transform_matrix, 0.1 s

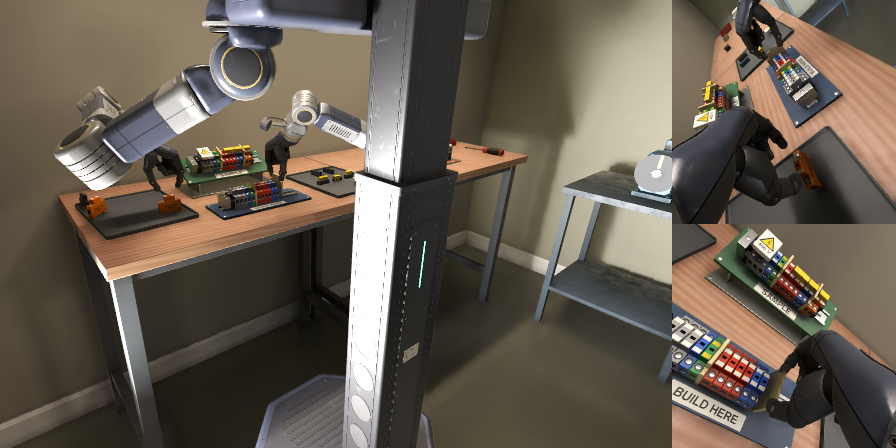R 416 -54 901, 3 0 -100, 100 0 3, 22, tips 15 21 125, 15 71 125, 6 44 66, -10 42 59, -21 41 54. L 480 240 904, 0 -4 -100, 4 100 -4, 22, tips 15 -21 124, 15 -73 126, 7 -43 74, -10 -40 66, -21 -39 59. Base. Camera -579 570 1235, 70 -60 -39, -65 -76 3
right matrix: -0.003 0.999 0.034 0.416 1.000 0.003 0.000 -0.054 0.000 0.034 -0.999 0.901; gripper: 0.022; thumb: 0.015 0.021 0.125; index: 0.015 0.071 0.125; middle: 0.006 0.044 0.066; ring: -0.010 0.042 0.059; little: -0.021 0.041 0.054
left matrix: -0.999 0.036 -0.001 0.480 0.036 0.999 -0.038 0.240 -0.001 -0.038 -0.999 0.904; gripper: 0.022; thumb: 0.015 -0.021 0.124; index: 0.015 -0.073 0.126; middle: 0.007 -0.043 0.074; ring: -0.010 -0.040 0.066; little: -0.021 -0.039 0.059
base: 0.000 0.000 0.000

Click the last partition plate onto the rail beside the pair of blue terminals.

right matrix: 0.002 0.999 0.034 0.416 1.000 -0.001 -0.001 -0.053 -0.001 0.034 -0.999 0.901; gripper: 0.007; thumb: 0.016 0.028 0.123; index: 0.016 0.063 0.124; middle: 0.006 0.044 0.064; ring: -0.010 0.043 0.057; little: -0.021 0.041 0.053
left matrix: -0.999 0.036 -0.001 0.480 0.036 0.999 -0.038 0.240 0.000 -0.038 -0.999 0.904; thumb: 0.016 -0.020 0.124; middle: 0.007 -0.044 0.074; ring: -0.010 -0.041 0.066
